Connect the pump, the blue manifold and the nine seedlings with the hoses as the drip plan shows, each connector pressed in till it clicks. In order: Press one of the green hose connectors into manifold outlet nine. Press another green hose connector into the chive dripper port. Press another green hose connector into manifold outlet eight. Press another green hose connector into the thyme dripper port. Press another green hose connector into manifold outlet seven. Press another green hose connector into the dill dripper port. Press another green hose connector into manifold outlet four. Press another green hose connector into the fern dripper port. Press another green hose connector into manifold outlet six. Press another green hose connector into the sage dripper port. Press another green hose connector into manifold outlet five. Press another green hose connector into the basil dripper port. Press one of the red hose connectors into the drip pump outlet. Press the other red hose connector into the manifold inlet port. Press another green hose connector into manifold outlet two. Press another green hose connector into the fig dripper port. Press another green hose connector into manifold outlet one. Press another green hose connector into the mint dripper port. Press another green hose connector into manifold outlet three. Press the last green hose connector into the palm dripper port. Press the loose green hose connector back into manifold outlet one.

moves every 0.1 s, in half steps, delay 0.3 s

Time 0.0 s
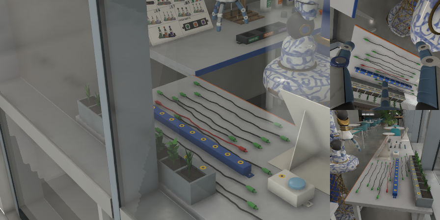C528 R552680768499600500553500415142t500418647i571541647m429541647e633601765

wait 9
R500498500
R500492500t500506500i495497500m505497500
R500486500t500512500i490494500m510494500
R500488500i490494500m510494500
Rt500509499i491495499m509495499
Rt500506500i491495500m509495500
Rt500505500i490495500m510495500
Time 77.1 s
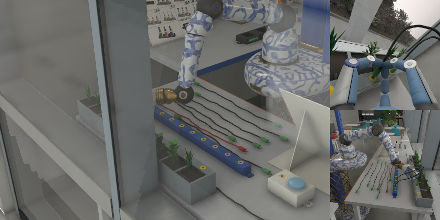C528 R443725689401510508507490599001t500487633i502502634m491506632e532647712

R512508499494500499500t500510494i486491487m512493491
R507506499496500500500
R504506500
hold
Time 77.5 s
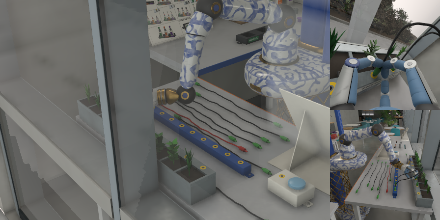C528 R445725689401510508508496600001t500487632i502502634m491505632e532647713

hold
R501506498527496495500
R499506497554494492500
R498506495569492490500
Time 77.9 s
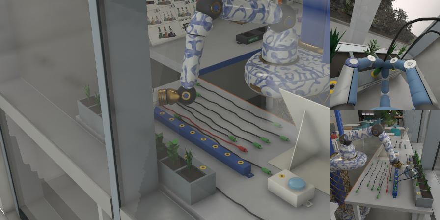C528 R445725689401510508508498600001t500488633i502502634m491505632e532647713

R498506495564492490500
R501506498543494493500
Ri486490487
Rt500510493
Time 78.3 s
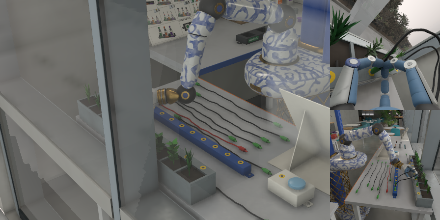C528 R445725688401512507502463593001t500488633i502503634m491505632e534646709

hold
hold
R505504504t500515489i480487479m518490484
R507504503t500520484i475484469m524486475
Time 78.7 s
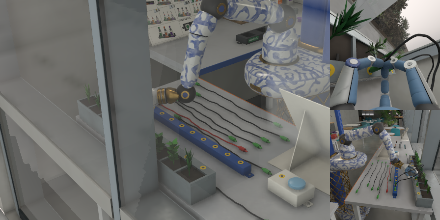C528 R445725688401512507500451587001t500488633i501503634m491505632e535645707

R505506503t500520483
R504512502t500519485i476484472m522487476
R501518503t500517487i479485476m520489480
R501522503t500515489i481487480m517490483
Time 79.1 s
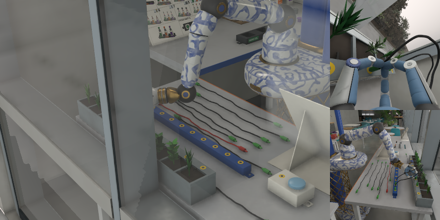C528 R445725688401512507500451587000t500489633i501503633m492504633e535644707

R504524502t500512491i484488484m515491486
R504524502t500510493i487490488m511493490
R502518501t500507495i490492491m508495493
Rt500504497i494493495m504497496
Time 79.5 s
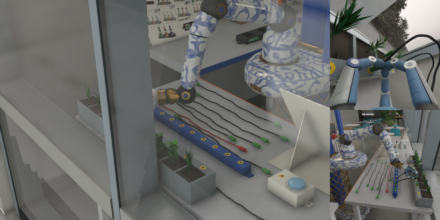C528 R445726688401512507501451587000t500489633i501503634m493505633e535646707

Ri494493495
hold
hold
R503508503i494493495
